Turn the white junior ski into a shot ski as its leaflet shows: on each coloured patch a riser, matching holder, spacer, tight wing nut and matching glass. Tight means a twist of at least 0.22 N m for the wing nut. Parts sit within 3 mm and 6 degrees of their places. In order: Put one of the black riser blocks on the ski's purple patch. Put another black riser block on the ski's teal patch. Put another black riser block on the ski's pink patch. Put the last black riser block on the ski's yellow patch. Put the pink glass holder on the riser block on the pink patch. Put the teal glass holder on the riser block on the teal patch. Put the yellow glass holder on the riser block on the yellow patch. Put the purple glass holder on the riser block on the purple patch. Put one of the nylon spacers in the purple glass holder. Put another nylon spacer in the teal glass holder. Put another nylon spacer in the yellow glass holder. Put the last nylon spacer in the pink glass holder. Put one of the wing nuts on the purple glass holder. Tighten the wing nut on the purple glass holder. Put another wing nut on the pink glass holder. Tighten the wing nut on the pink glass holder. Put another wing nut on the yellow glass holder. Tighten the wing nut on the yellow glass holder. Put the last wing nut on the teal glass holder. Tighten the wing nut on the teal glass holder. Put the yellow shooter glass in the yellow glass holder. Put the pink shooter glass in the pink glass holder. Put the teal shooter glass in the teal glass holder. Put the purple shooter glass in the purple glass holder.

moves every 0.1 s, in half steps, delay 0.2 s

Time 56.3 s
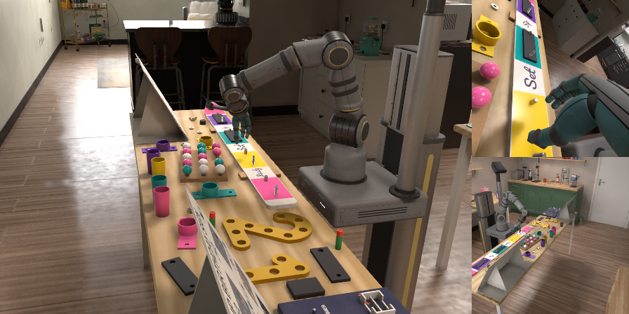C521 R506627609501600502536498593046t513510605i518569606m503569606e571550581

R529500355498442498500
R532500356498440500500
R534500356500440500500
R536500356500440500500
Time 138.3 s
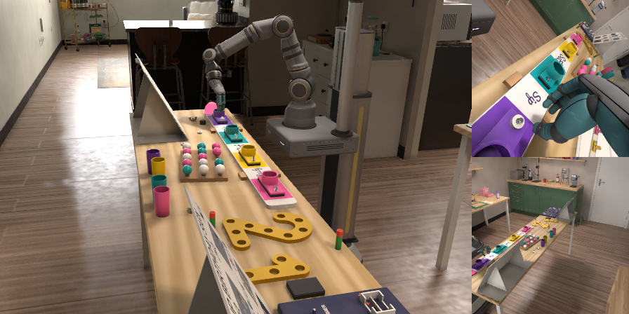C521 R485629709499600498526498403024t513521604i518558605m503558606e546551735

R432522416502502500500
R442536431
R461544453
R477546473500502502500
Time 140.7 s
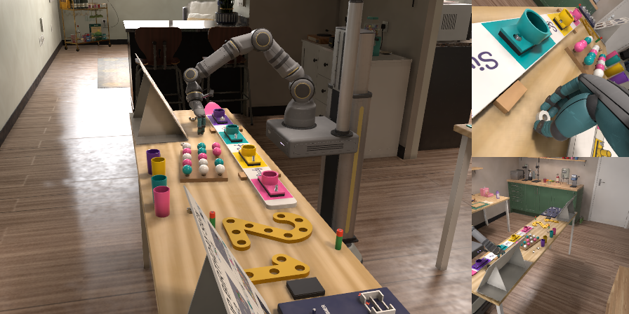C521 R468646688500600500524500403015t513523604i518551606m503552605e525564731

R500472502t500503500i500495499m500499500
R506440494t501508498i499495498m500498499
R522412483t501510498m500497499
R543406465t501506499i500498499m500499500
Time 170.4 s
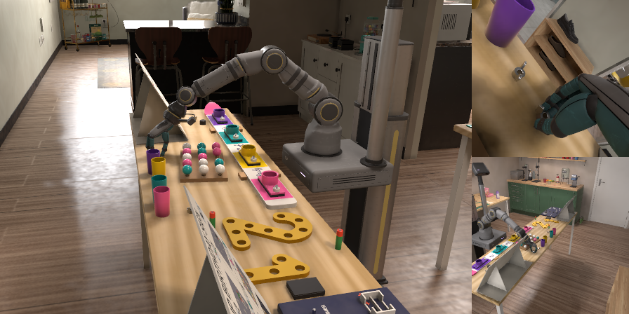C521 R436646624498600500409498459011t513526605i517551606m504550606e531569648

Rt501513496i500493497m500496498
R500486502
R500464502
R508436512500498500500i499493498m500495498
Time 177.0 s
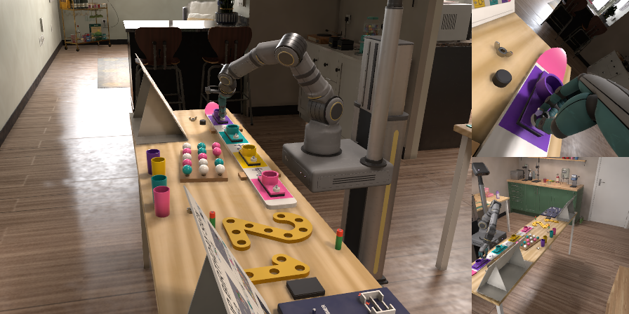C521 R489637714499600502493498600009t512528604i518549605m504549605e545559636

Rt502507498i500496499m500498499
R500498500t500501500i500499500m500499500
R500494502496500498500t500499500i500501500m500501500
R498482502490500496500t500498500i500501500m500502500
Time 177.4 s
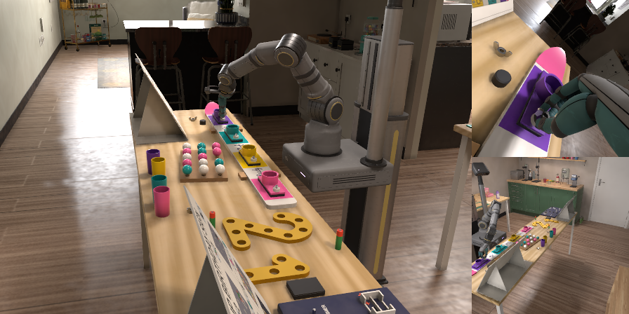C521 R488637714499600502494498600009t512528605i518549605m504550605e545560636

R496470504482488497500t500498500i500502500m500502500
R496462502480454495500t500498500i500502500m500503500
R496464500482418495500i500503500m500503500
R500472498488388494500
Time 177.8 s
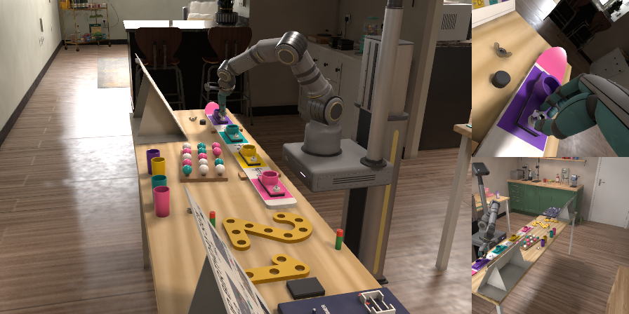C521 R488634714500600496491504600013t512525605i518551606m504552606e545558638

R500480496492376494500i500502500
R500488498488376490500t501500500
R498494498486380484500
R496498498485378480500
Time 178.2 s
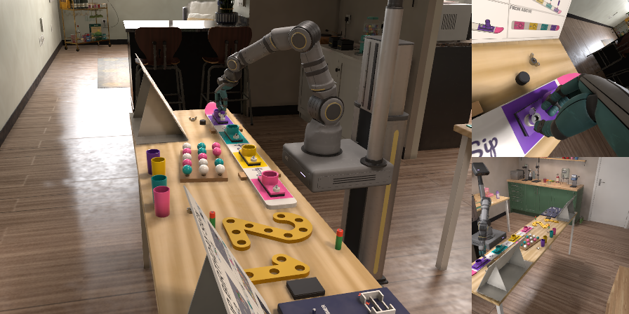C521 R489630713509599491437513577017t512524605i518554606m504554606e558550652

R496502494489372482500
R500502494494366488500
R502502494496364494500
R504502496498364498500
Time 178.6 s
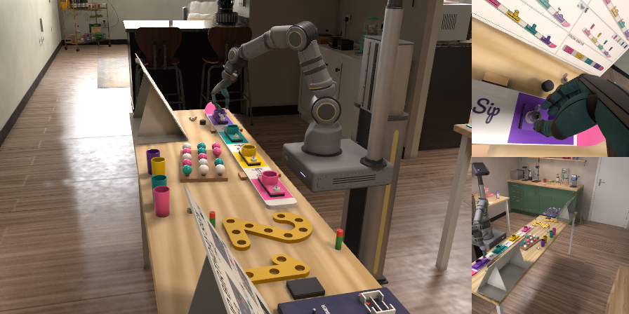C521 R489629713525597496405525519017t513524605i518555606m504554606e557551660

R504502498498364500500
R506502498498364500500
R508502500498364500500
R508506502500364500500
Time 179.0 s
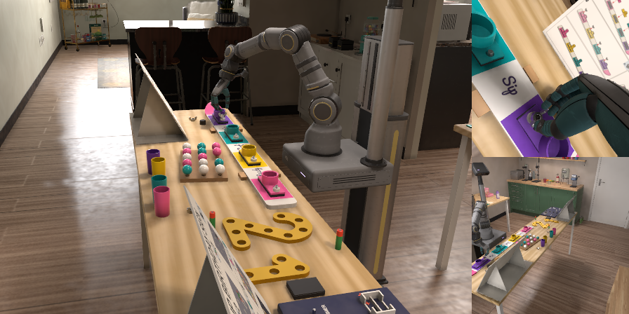C521 R490629713522596514419526448017t513524605i518555606m504554606e552555668

R506512502500372500500
R504526502500406500500
R500538500498456500500
R498534498500530500500
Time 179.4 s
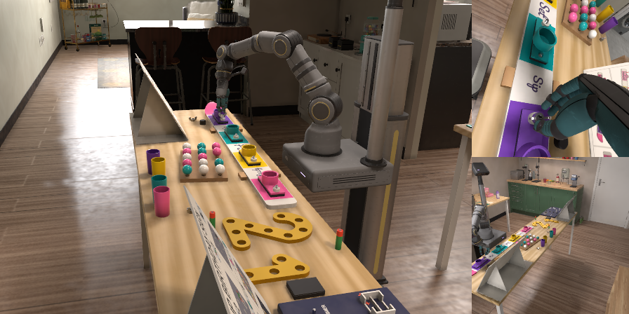C521 R490631713506596525476526407017t513524605i518555606m504554606e546560674

R494522498500594500500
R492506498502636500500e527468465
R492500500500652500500e531464457
R492498500500656500500
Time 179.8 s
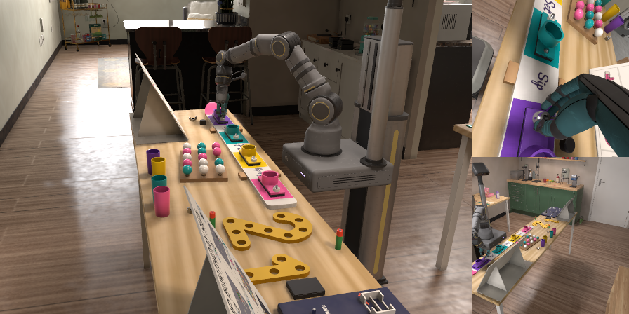C521 R490636713511597524461526412018t513524605i518555606m504555606e545561675

R492498502500658500500
R492498504500658502500t500500499m500499499
R494498506502658504500
R496498506504652516500
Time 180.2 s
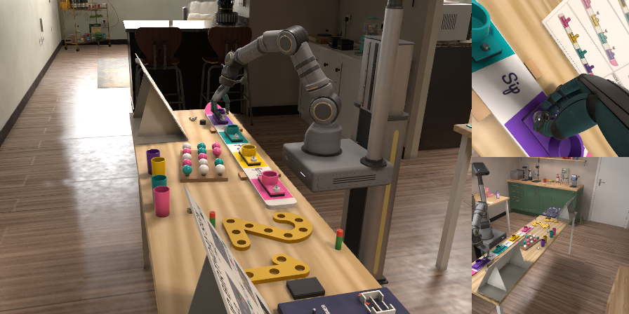C521 R489636712526596507408527473018t512524605i518555606m504556606e550555667

R500496506511646526500m499498499
R500498504515640526500
R500498504515638518500e473512407
R498498506510640510500m499497499
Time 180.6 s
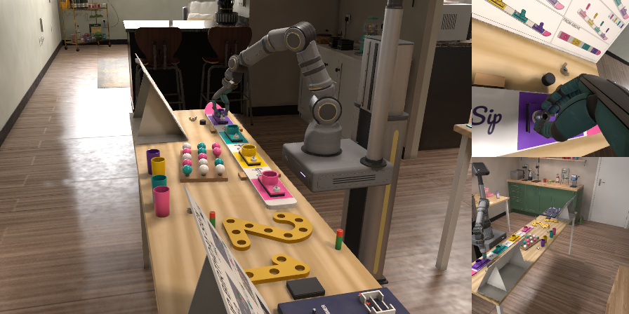C521 R489636713517598491417519553019t513524604i518555606m504556605e555551659

R498494508508648504500
R500492508502654502500
R500496506494656500500
R502500504490630502500
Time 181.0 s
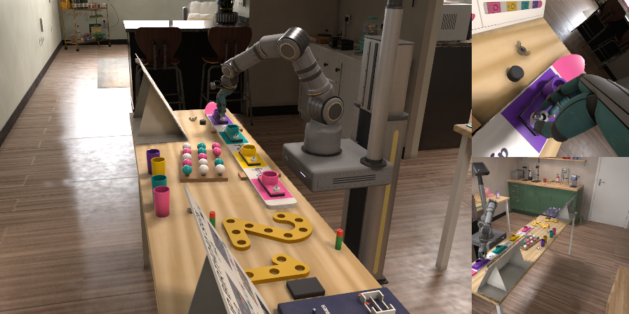C521 R488635714503599488479512597018t513524604i518555606m503555605e548555644

R502502502492584500500m501497499
Rt501500501
hold
Rt501501501
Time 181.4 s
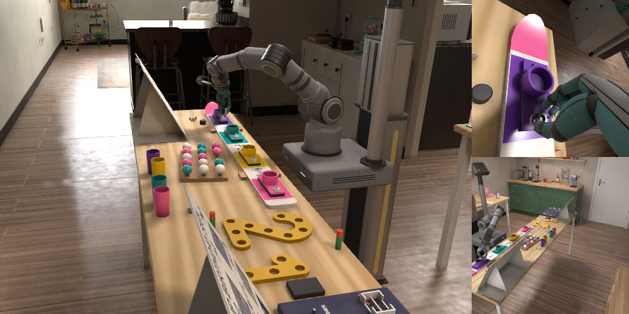C521 R488635715493599486544516588019t512523604i518555606m503555605e533568638

hold
R498500498500492500500
R496492498506452500500m500497500
R496482496512404498500
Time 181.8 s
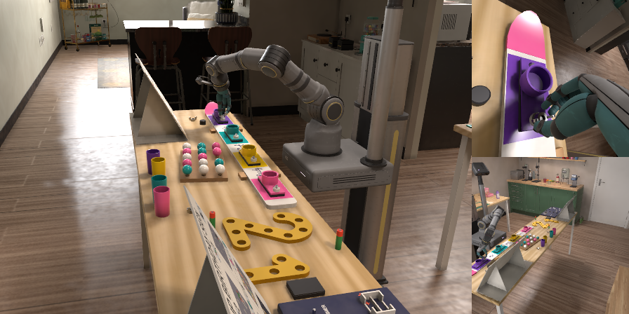C521 R489635715493599486546516587018t512524605i518555606m504555605e532569639

R496472494512366500500
R498470492506348500500t500500499m500501500
R500478492500346498500
R500482494496348498500m500502500
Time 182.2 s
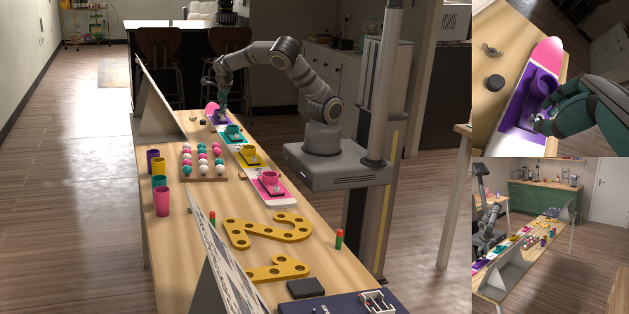C521 R488632714500599489498511599016t513524605i518555606m504552605e540562638

R500488496490356490500
R498490498485362482500
R498494498487360478500
R498498496489354482500
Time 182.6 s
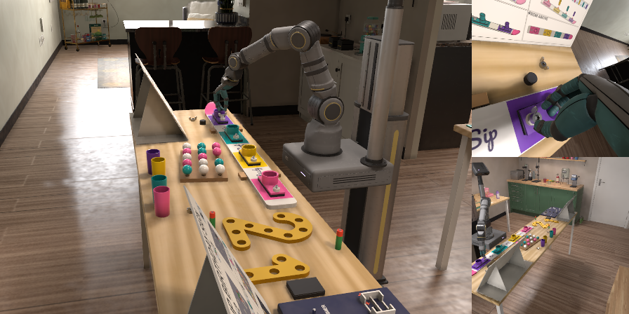C521 R489630713513599491425516564017t513524604i518555606m504554605e557550653

R502500496494346490500
R504502496496342496500
R506502496496342500500e457534547
R508502498496342500500
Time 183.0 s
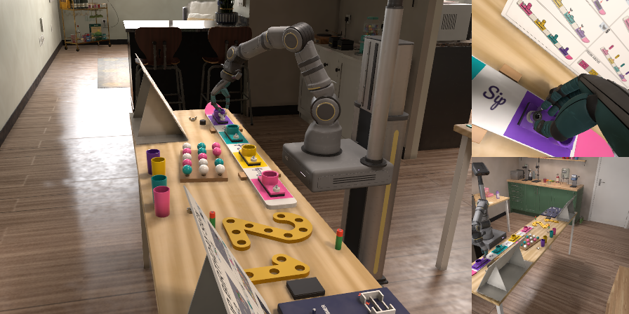C521 R489629713527596504404527490017t513524604i518555606m504554605e554552662

R508504498496342500500
R508508502498342498500
R506520502498372500500
R504536502498420500500
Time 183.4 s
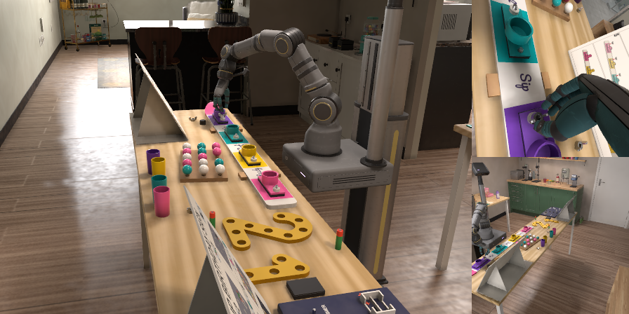C521 R490630713514596523448527419017t513524604i518555606m504554605e547558670

R500538500498496500500
R496528498500570498500
R492512498500622500500
R492502498502650500500
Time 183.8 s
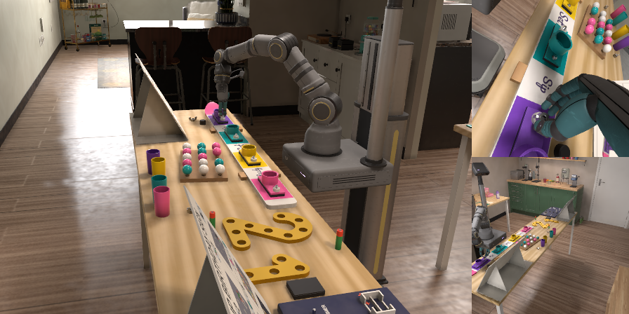C521 R490635713505597525483526405018t513524604i518555606m504554605e543563674

R492500500500656500500
R492498502500658500500
R492498504500658502500e530470445
R492498506502658502500
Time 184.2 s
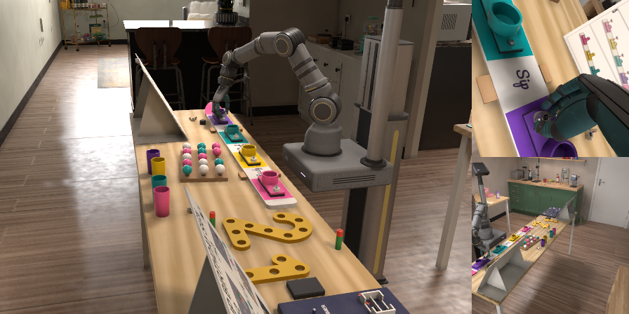C521 R490636713522596515420527446018t512524604i518555606m504555605e547558669

R496498506504658512500
R498498506509656524500
R500498506515652528500m499498500
R500498504515650522500e473518393
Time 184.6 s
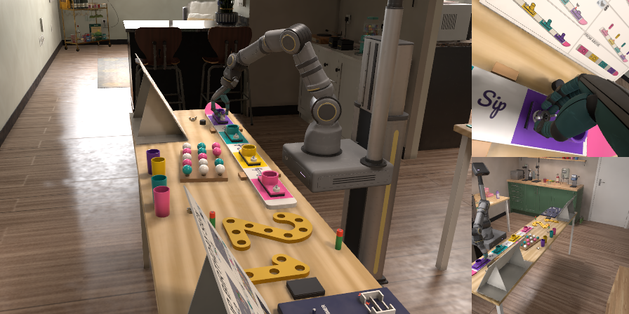C521 R489636713524597494407525528019t513524604i518555606m504556605e552553660

R498496506512650512500
R498494506508654504500m500498499
R498492508504656502500m500498499
R500496506494658500500
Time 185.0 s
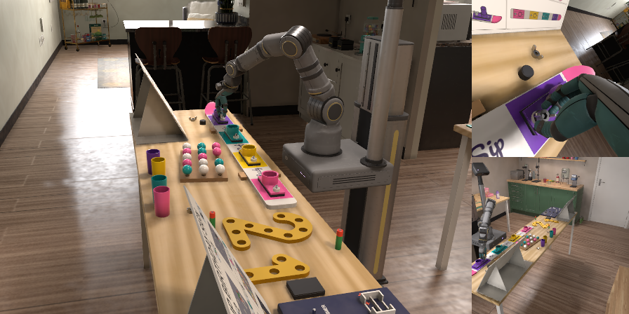C521 R489636713506599488459513590018t513524604i518555606m503555606e550554646

R502500504490632502500
R502502502492584500500m500497499
R500502500496538500500
hold
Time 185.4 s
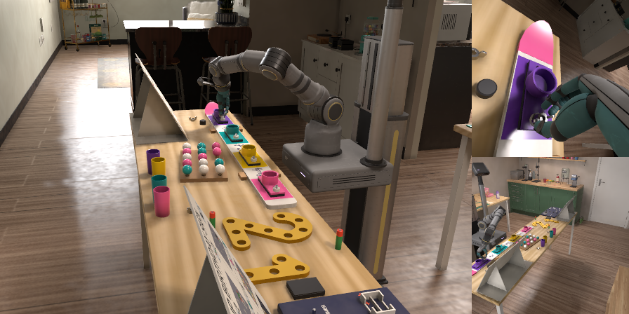C521 R488635715494599486538515591018t512524604i518555606m503555605e533571635

hold
hold
R498490498506452500500t501501501
R496482496512402498500
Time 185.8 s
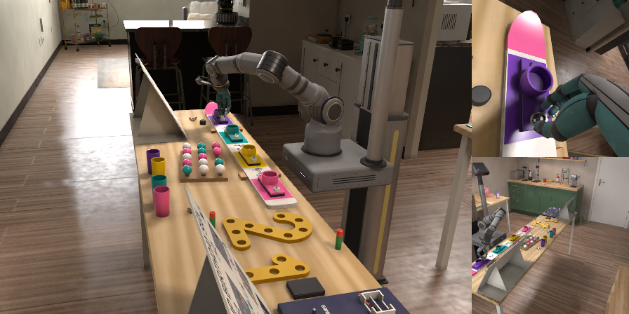C521 R488635715493599486547516587018t512524604i518555606m503555605e530573636

R496472492512360498500
R500470492508346498500m500501500
R500478494500344498500
R500484494494344496500
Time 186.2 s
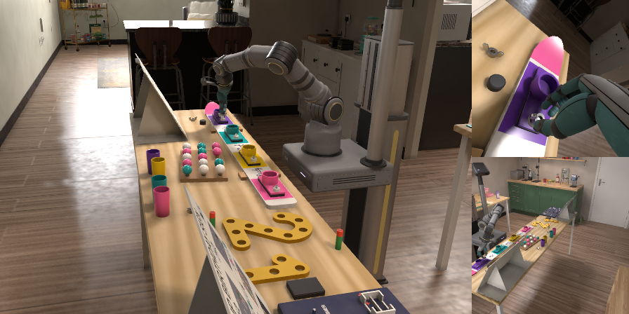C521 R488632714500599489497511599016t513524605i518555606m503553605e538566634

R498490496488346488500t500499499
R498490498483348480500
R498492498487346478500
R500498496492344484500
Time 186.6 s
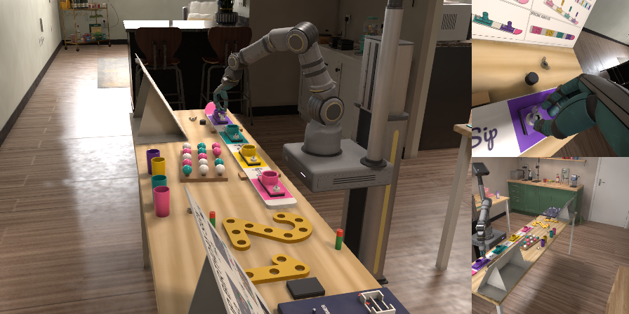C521 R489631713515598491423517562017t513524605i518555606m503554605e556551651

R504500494494340492500e460526553
R506500494496340498500
R506500496496340500500
R506502498496342500500
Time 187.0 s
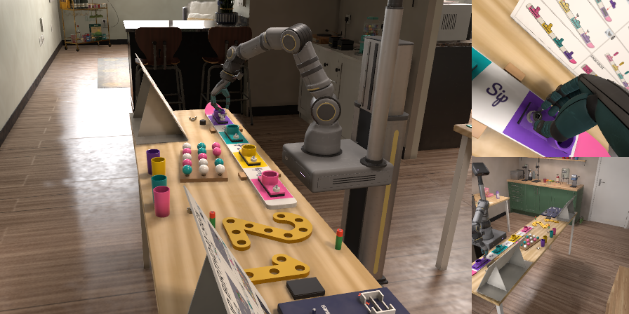C521 R489630713526596507406527481018t513524604i518555606m503554605e552553662

R508508502496342498500
R508514504498350498500
R506528502498392500500
R502540500498448500500
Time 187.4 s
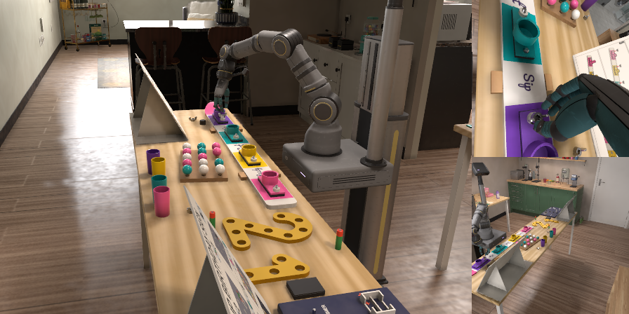C521 R490630713512596524456527414018t513524604i518555606m503554605e546559669

R500534498500528500500
R494520498500592500500
R492506498500636500500e525468467
R492500498500654500500e531464457
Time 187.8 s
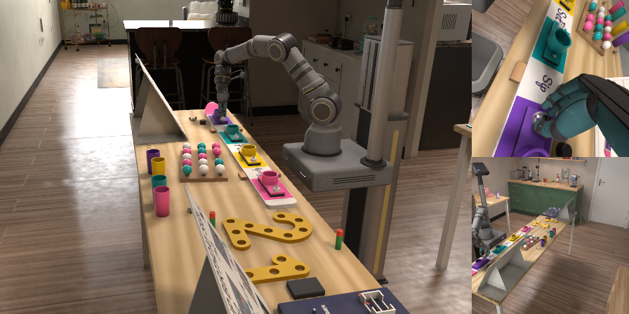C521 R490635713506597525478526406018t513524604i518555606m503554605e542563673

R492500500500658500500
R492500502500658500500
R492498506500658502500
R494498506502658506500t500501501
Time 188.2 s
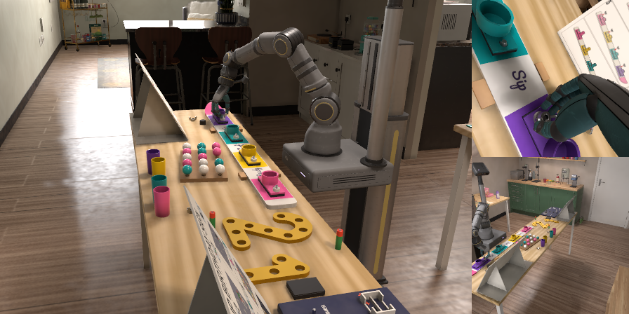C521 R490636713524596513416527454019t513523604i518555606m503555605e546558667

R496498508506656516500
R500498506513654526500t500501500m500499500e526484421
R500498506515654524500
R500498504515654518500
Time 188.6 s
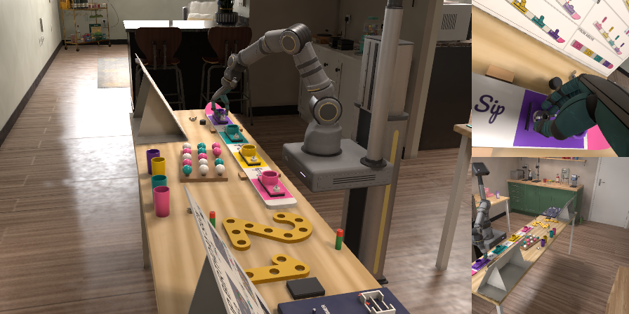C521 R489636713522597493410523537018t513524605i518555606m503555605e551553658

R498494506510656510500m500498500
R498492508508658504500
R500494508498658502500e388626429
R502500506492650500500e401612483
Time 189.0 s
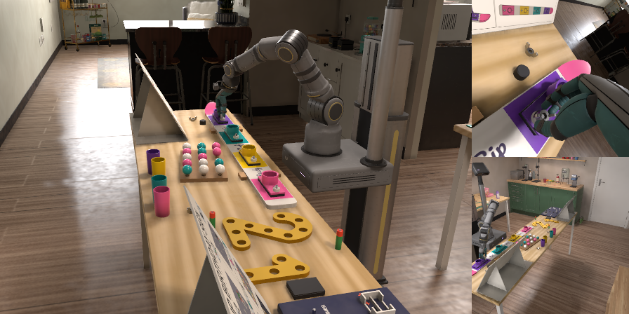C521 R488636714504599488468513594018t513524604i518555606m504556606e546557641

R502502504490608500500
R500502502494560500500m499497499
Rt501500500
hold
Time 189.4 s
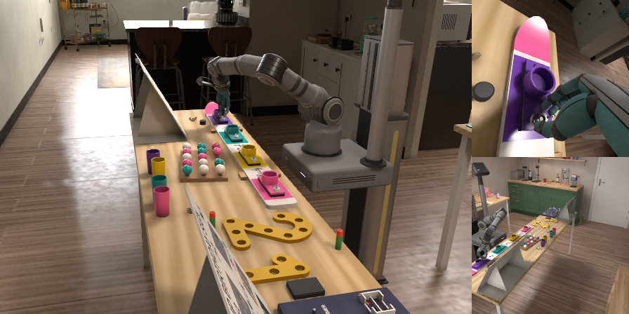C521 R488635715493599486542516589018t512524604i518555606m504555606e530575633

hold
hold
R498490496506452498500
R496482494512404498500t502501500m501497499
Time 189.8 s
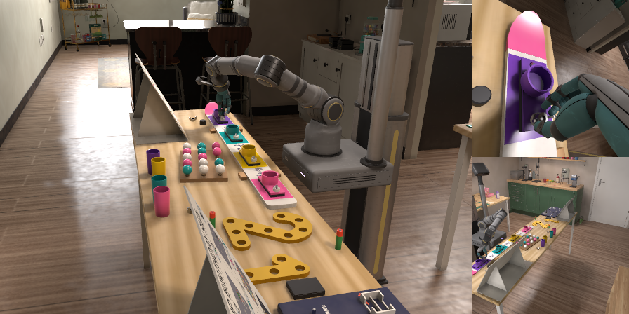C521 R488636715493599486546516587018t512524604i518555606m503555606e529576634

R496472492512360498500
R500470494506346500500t500501500m501500500
R500476494500344498500t499500500m500502500
R502484496494344496500
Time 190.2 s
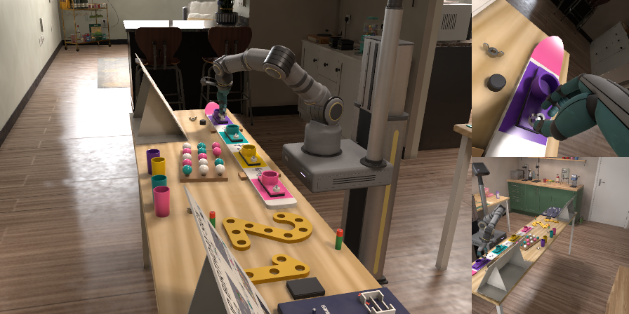C521 R488633714500599488498512599016t514524604i518555606m504552605e536569632

R500490496488346488500e568446624
R498492498483346480500e515486602
R498494496487346478500
R498498494492344484500
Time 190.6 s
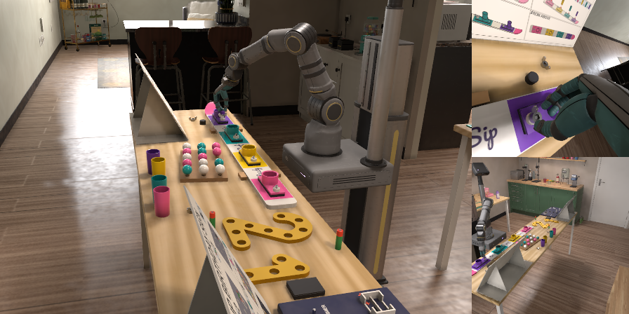C521 R489631713515598490423518562017t513524604i518555606m504554605e554552649

R502500494496342494500
R506500496496340498500
R508500498496340500500
R508502500496340500500
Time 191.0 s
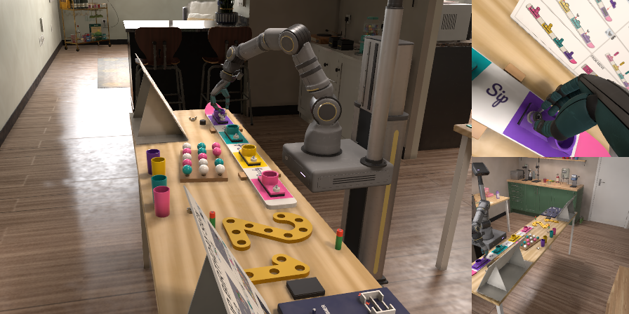C521 R489630713526596506406527481017t513524604i518555606m503554605e551554660

R508506502498342500500
R508514502498350500500
R506528502498392498500
R502540500498448498500e474524511
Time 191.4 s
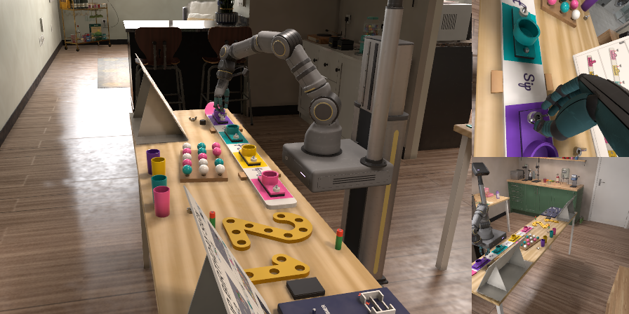C521 R490630713512596524456527414017t513524604i518555606m503554605e545559669

R498534498500528498500e492504494
R494522498500592500500e511484478
R492506496500636500500e527468467
R492500500500654502500e535462459
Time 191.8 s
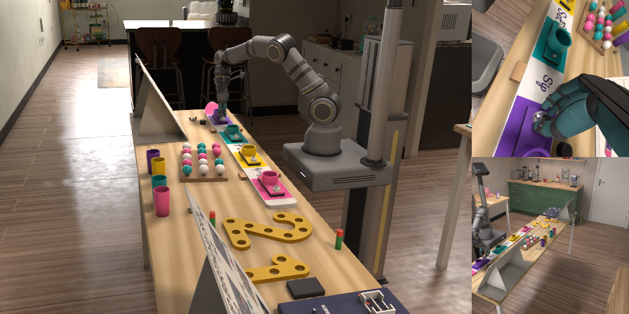C521 R490636713507597525478526406017t513524604i518555606m503555605e541563672

R492498500500658500500
R492500502500658500500
R492500504500658502500
R494500506502658504500t501500500m500499501
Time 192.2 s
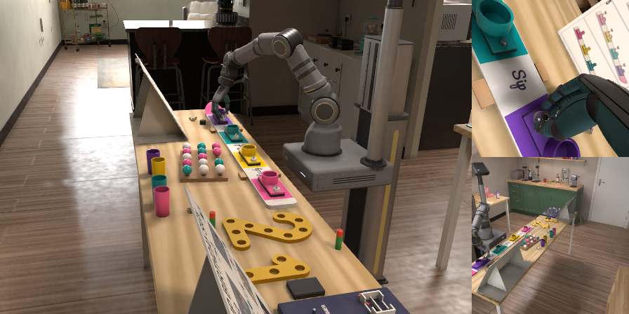C521 R489636713523596512416527453018t512524605i518555606m504555605e545558666

R496498506506656516500
R500498506513654526500e523486415
R502498506517654526500m499498500
R500496506515654518500
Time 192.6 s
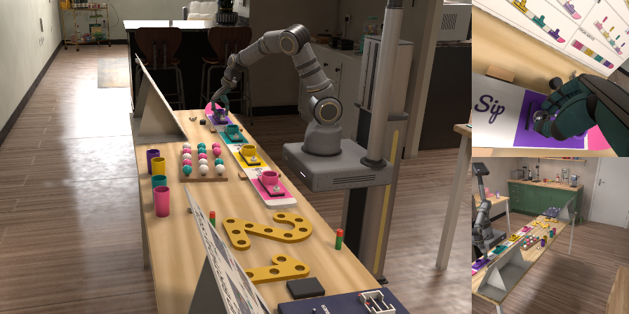C521 R489636713522597492410523536018t513524605i518555606m504555606e550554657

R498494508510656508500m499498499
R498492508506658504500
R498496506498658502500
R502500506492650500500
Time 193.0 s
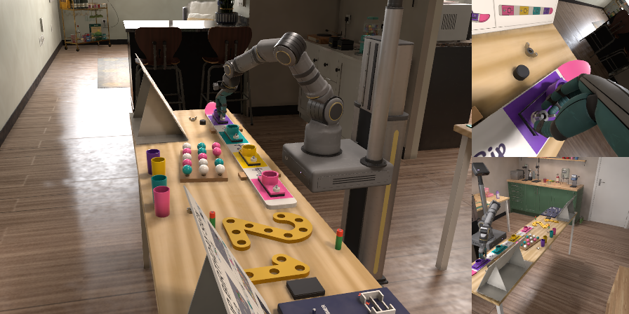C521 R488636714504599488468513594018t513524605i518555606m503555606e544559639

R502502504490608500500e434576516
R502502502494560500500
Rt500501500m501498499
hold
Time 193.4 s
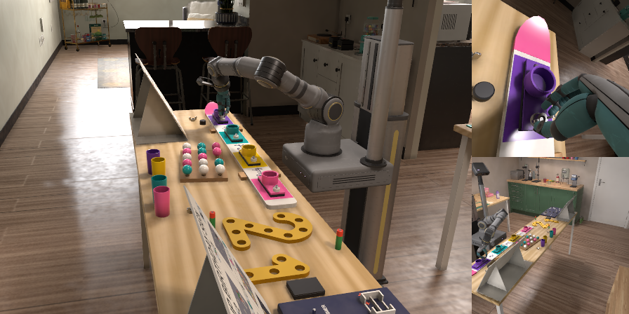C521 R488636715493599486542516589019t512523605i518555606m503555606e529577632

hold
Rm500497499
Rt501501500
hold
hold
R498500498
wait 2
R496492498506452498500
R496482494512404498500
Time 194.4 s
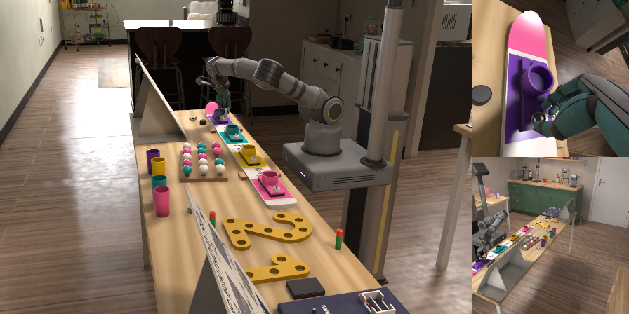C521 R488636714492599486546516587018t512524605i518555606m504555605e527579633

R496472492512362498500
R500470492508348500500m500501500
R502478494500344498500
R502486494494344496500m500502501
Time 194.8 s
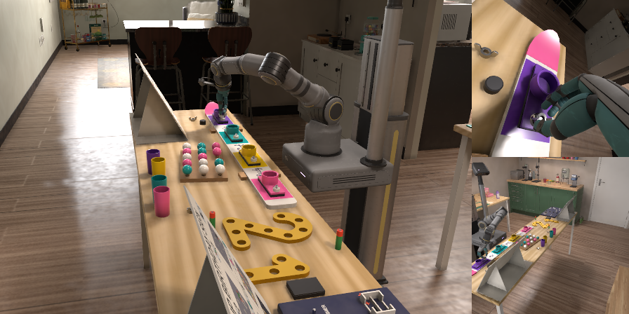C521 R488634714499599488508512599016t513524605i518555606m504552605e534571630

R500490496488346486500e576434634
R496490498483346480500e521480613
R498492498487344478500e485508586
R500498496492342486500
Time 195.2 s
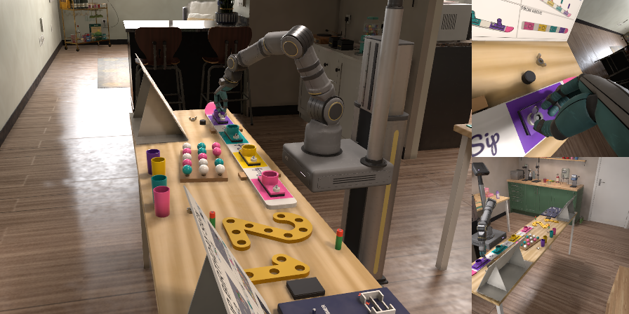C521 R489631713512599490430516570017t513524605i518555606m504554605e552553647

R504500496496342494500
R506500496498342498500
R508500498498342500500
R508502498498342498500
